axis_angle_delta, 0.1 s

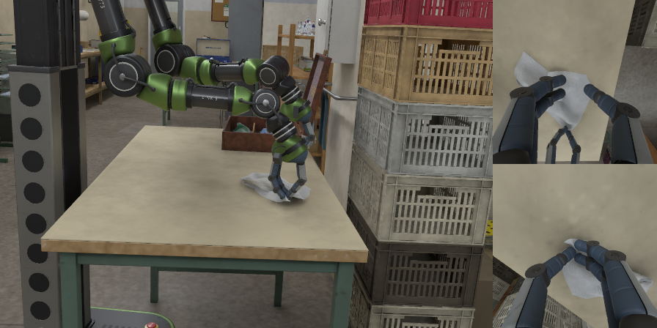R 592 -186 885, 0 10 -99, -96 29 3, 0, tips 0 -7 147, 12 8 147, -12 5 147. L 601 19 952, 0 1 -100, 100 1 0, 27, tips 0 22 145, 12 -21 147, -12 -21 147. Base. Camera 593 -1505 1286, -8 97 -25, 99 9 5

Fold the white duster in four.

right position: 0.1 0.0 0.0; rotation: 0.99 0.12 0.00 1.6; thumb: 0.0 1.8 -0.9; index: 0.0 -1.4 -0.6; middle: 0.0 -1.2 -0.5
left position: 2.2 -4.1 -2.1; rotation: -0.08 0.03 -1.00 5.5; gripper: 2.7; thumb: 0.0 0.0 0.0; index: 0.0 0.0 0.0; middle: 0.0 0.0 0.0
base: 0.0 0.0 0.0
